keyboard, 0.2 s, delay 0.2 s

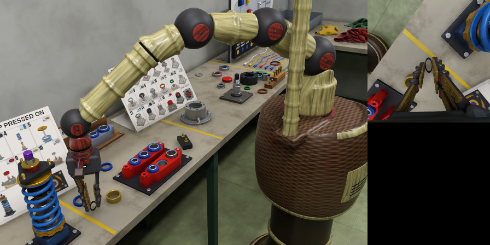R -320 740 867, -1 100 0, -99 -1 -16, 18. Base. Camera 799, -2 48 88, 100 5 0

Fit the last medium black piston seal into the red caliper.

> x4
